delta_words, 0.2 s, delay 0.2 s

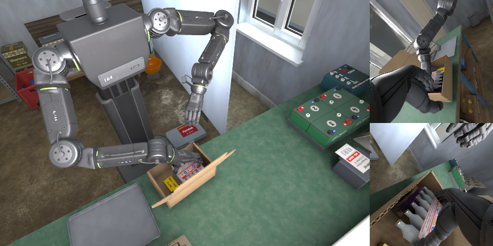R -50 796 447, 15 97 -21, 81 0 59, 81, tips 14 -22 96, 18 97 100, 4 96 102, -10 96 99, -24 89 85. L -25 684 613, -6 98 -16, 34 17 92, 44, tips 13 -11 104, 18 -68 105, 3 -67 105, -10 -68 102, -23 -70 92. Base. Camera 1616, -6 75 65, 100 8 0

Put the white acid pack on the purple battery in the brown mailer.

R left 1 down 11 tipaway 0t496503501i500487504m501491502r501491503l500500500 L right 0 close 1t500500500i500500500m500499500r500500500 B500500500
